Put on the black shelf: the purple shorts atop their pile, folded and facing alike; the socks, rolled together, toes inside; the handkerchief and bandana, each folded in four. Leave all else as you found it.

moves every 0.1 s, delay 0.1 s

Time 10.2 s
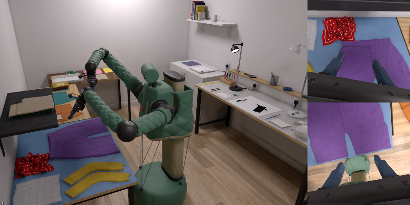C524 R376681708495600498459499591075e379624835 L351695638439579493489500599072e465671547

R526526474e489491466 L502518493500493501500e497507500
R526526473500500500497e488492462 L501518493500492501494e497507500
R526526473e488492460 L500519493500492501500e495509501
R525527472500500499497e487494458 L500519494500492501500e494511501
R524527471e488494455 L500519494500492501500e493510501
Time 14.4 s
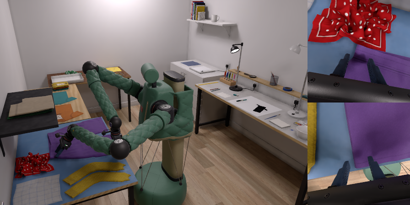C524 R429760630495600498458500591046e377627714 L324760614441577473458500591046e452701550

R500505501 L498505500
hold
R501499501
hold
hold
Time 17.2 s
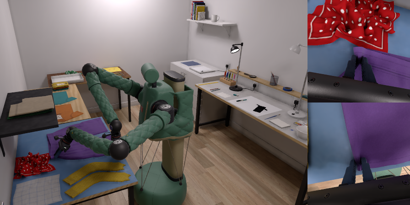C524 R429765630495600498458500591016e377630711 L322763613441576474458499591016e451702550

L500501499
hold
R501500501499500500492 L500501500499500500493
R501500501499500500492 L501501500499500500493
R501501501500500500492
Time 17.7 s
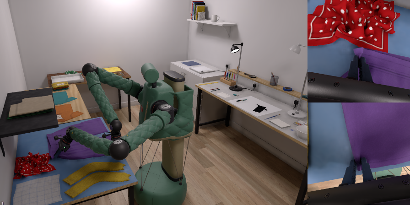C524 R429765630495600498458500591012e377630711 L322763613441576474459499591006e451702550

L500501500
hold
L500501500500499499490
hold
hold
L500501501
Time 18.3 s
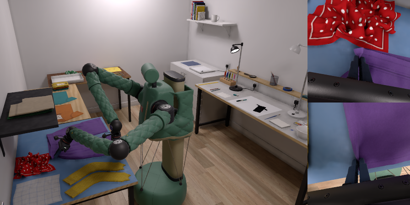C524 R429765630495600498458499591006e377630711 L322763613442577473458500591004e451702550

hold
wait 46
R500493503 L500497502
R499485506 L499493505
R498476509499500499495 L498488508
R497469511 L497484510
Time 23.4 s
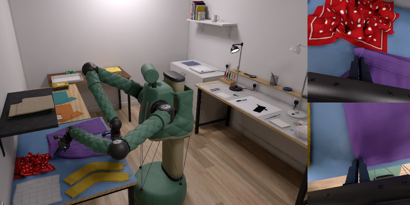C524 R429761631495600498458500591005e376628714 L321762614442577473458500591004e451702551

R495467513e495489525 L497482510499501500500
R495468514 L497481511
R494468515 L496481511
R494469516 L495483511e490494507
R493470518 L495483511e489493508
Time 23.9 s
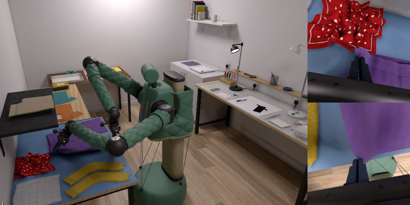C524 R426744638496600497458501591003e375620729 L319753619442577473459500591004e447698553

R493471519 L496482512e489495508
R492472520 L496482514e488496509
R492474521 L495484514e488497509
R491474523 L494484514e488495510
R490476524499500500500e494500536 L494485514
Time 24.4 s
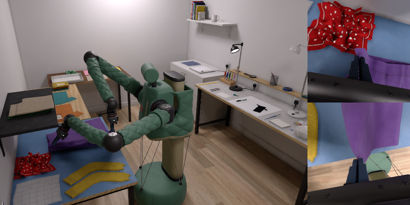C524 R421729648496600497458501591003e373614746 L316744626442577473459500591004e442693556

R490477525e493500538 L494486515499500500500
R490476525498500499500e492500538 L494485515498500500500
R490480526e492505538 L495489515
R489481527498500499500e493505540 L494488515499500500500
R489483527 L494489516498500499500
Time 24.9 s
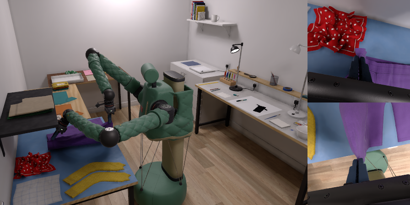C524 R415718662497600494458504591003e371612768 L313738633442576472459502591004e437688562

R488484528498500499500 L493489518
R488486530498500499500 L493491518
R488487530498500499500 L493492518498500500500
R488488530498500499500e496514544 L493493517497500499500
R488489530497500499500e498515545 L493493517
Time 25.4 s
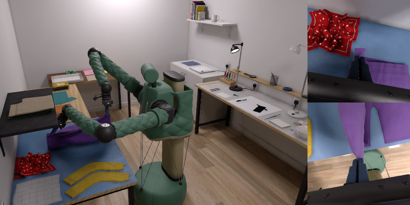C524 R408710677499600490458508591003e369615792 L309733642443576470459505591004e429686568

R488491530497500499500e498518545 L493493517498500500500
R488492529497500498500e498521544 L494494517497500500500
R488493530497500498500 L493495517497500499500
R488494529497500499500 L493495517498500499500
R488496530497500499500 L493497517498500499500
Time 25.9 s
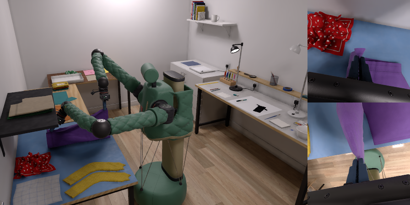C524 R400707693502599484459515590003e370623818 L304731652445576466459510591004e422683577

R488498529497500499500e503528543 L494498516498500499500
R488500529497500498500e505528542 L494499517498500499500e485500520
R488502529497500498500 L494500517497500500500e485498521
R488505530496500499500 L493501517497500499500
R488506529496500499500 L494504516497500499500
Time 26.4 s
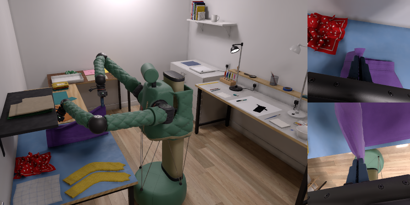C524 R393707709505597478459522589003e374638843 L300731661446575463459515590004e415681586

R488507529497500498500 L494504516498500499500
R489508528497500498500e511535535 L494504515498500499500
R489509527496500499500e514537536 L494504516497500499500
R489510527496500499500e516538535 L494504516497500499500
R490512527496500498500 L494506516497500499500
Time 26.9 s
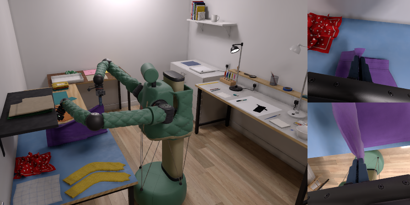C524 R386712725507595471460530587003e380657865 L296735670448575459459520589004e408681596

R490514526497500498500 L494507514497500499500
R490516525497500498500 L495509514497500499500
R490518523497500498500 L495509513
R491519522496500499500 L495510513498500500500e489507521
R492520521496500499500 L496510512497501499500
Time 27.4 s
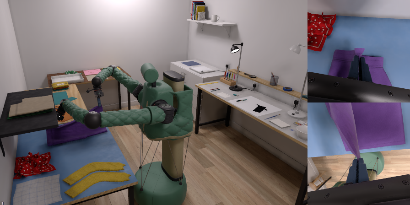C524 R379722739511593464461537584003e390678881 L292740678450574456459525588004e402684606

R494516517 L497508510
R496512512499500499500 L498506506499500500500
R499505505
L501500500
hold
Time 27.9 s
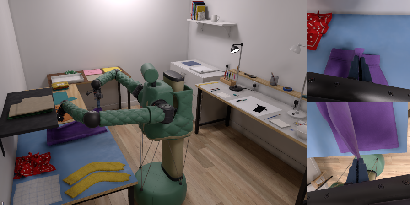C524 R376729746513591461462541583003e398691889 L291744682450573454460527587004e400685611

hold
hold
hold
L502498498
R502498498
hold
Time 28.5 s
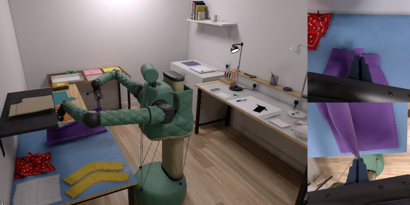C524 R376729746513591461462541583003e398691889 L291744682450574454460527588004e400686611

R502498499499500500500
hold
hold
hold
hold
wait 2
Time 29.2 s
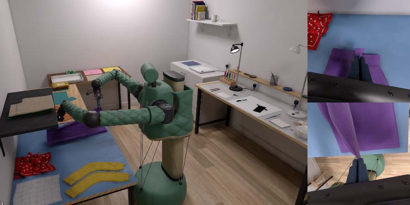C524 R377729746513591460462541583003e398691889 L291744682450574454460527588004e400686611

hold
R500502503 L500501502499500499500
R498507507499500499500 L498504505498500499500
R495513511498500499500 L496507508497500499500
R494517514497500499500 L495509510496500499500
R494518515497500499500 L495509510496500499500
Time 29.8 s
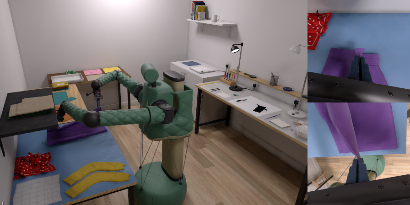C524 R375732748513590459462543582003e402695891 L289746684451573453460530587004e398687615

R494518514497500499500 L495508510496500499500
R494519513497500499500 L496509509496500498500e491506525
R495519512497500498500 L496509508496500498500
R495520513496501498500 L496508508496501499500
R494520513496501499500 L496508508496501499500
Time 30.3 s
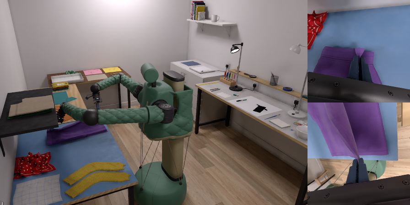C524 R371743756516587454464549579003e411705897 L286752689454571447461538584004e394689625

R495520512497500499500 L497508508496500499500
R495519512497500499500 L497508507497500499500
R495521511497500498500 L497508506497500499500
R495520511497500498500 L497507505496500499500
R497517508497500499500 L498506505497500499500
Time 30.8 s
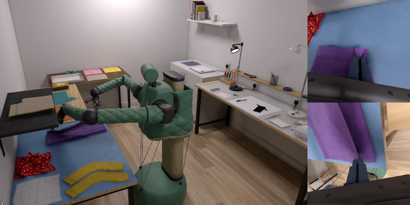C524 R368755763518583448466555576003e420712901 L284757694455569443463544582004e392692633

R498511506e504498502 L500504504498500499500
R500505503
hold
L501498499
hold
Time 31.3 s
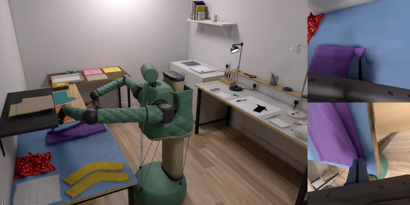C524 R366761766519582445466558574003e423712902 L283760695457568440463547580004e391693636

R501498500500500500510 L500498500500500500510
R500497501 L500497501500500500508
R500495502500500500523 L500496502500500500521
R500494503 L500496503
R500494503500499500505 L500495503500500500517
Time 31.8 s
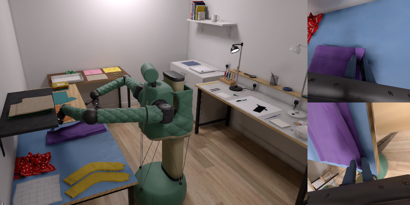C524 R366761766519582445466558575025e424712902 L283759696457568440463547580013e390693637

R500494503 L500494503
R499492504500500500503 L501493504500500500521
R498487505502500501500 L504488507501500501500e500497507
R496481507504500502507 L508481510503500502514e500494504
R494472509507500503500 L514472513506500503500e501491498
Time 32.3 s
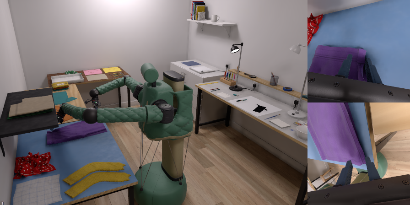C524 R365757769519582446466557575033e425713902 L283756699456568441463546581033e390692639

R492466510509500504504 L521468516509501502503e503489491
R492468507510498506500 L525469512510504499500
R494476502510495506503 L528476505511506494504
R494480500510494506500 L531480498511508492500
R493482499510494506504 L534481491511508491503
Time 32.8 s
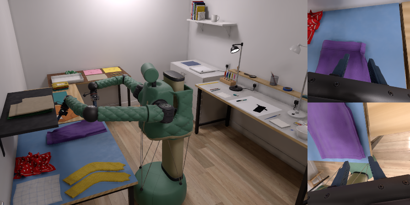C524 R360743773513591460459541581047e419709900 L294742705455577454468533588047e394685628

R493483499510494506500 L537482486511508491500e514503460
R493484499510494506503 L539483482511508491504e517504457
R492485499510494506500 L539485479511508491500e519508456
R491487499510494506504 L538487478511508491504e520511458
R490487498510494507500 L538488478511508491500e522512458
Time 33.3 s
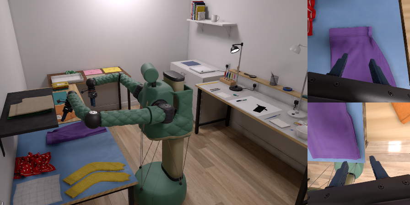C524 R356734772506598479446521582054e408701895 L312733698462590478486518597054e403685604

R491487498510494506500 L535489479511508491500
R491487498509493505500 L532490481509509492500
R491488497507492504500 L530491483507511492500
R491489496504490502500 L528492486503512493500
R491488496502489501503 L526491485499514494500
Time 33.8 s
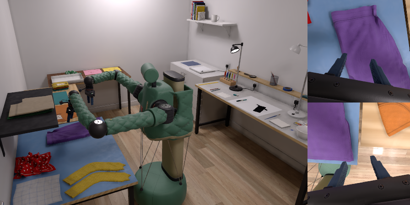C524 R350728771497600495435502576058e398693889 L330728688474597499504502600058e415690584

R491488496501488500500 L525492485498515495500
R491488495501488500500 L525492485498515495500e511498487
R490489494501488500500 L524492485498515495500
R490489494501488499500e488488490 L524492486498515495500
R489490495501488499500e489487490 L522494486498515495500
